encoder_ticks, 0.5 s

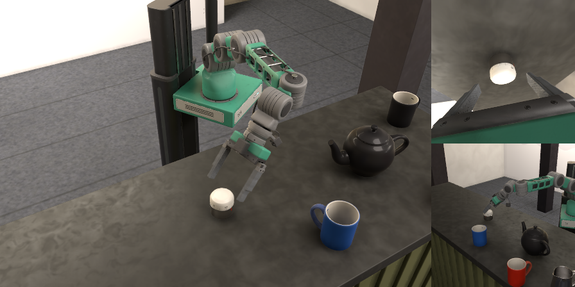R joints 40 51 2 44 63 45 10, 415 -601 1069, -23 -63 -75, 94 -34 0, 110. Torso joints 516. Camera 809 -1348 1899, -39 68 -63, 87 49 -1
2503,2628,2070,2551,2765,2564,2158,110,516

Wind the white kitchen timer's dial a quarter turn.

2467,2461,2112,2681,2796,2567,2167,110,516
